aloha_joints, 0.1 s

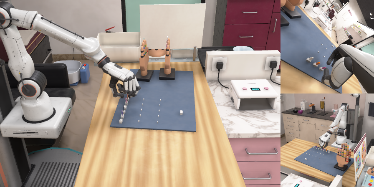R joints -4 -17 136 -52 29 36, 530 -27 46, 9 -22 -97, 99 -11 12, 7, tips 24 46 154, 25 87 157, 9 62 105, -14 57 93, -30 55 84. Torso joints 336. Base. Camera 714 -1308 823, -8 86 -50, 100 8 -2
[-0.078, -0.289, 2.373, -0.910, 0.503, 0.622, 0.05, 0.024, 0.046, 0.154, 0.025, 0.087, 0.157, 0.009, 0.062, 0.105, -0.014, 0.057, 0.093, -0.030, 0.055, 0.084, 0.336, 0.000, 0.000, 0.000]

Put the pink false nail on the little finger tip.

[-0.079, -0.278, 2.384, -0.943, 0.485, 0.668, 0.05, 0.024, 0.046, 0.154, 0.025, 0.087, 0.157, 0.009, 0.062, 0.105, -0.014, 0.057, 0.093, -0.030, 0.055, 0.085, 0.336, 0.000, 0.000, 0.000]
